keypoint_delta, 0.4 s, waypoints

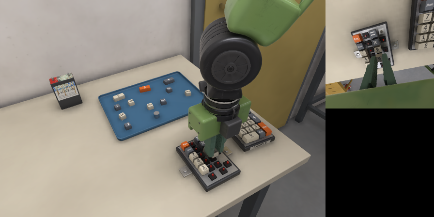R 92 413 329, 0 100 0, 89 0 46, 15. Base. Camera 452, -3 65 76, 100 5 0

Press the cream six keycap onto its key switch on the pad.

R500515500513501507487501493 B500500500
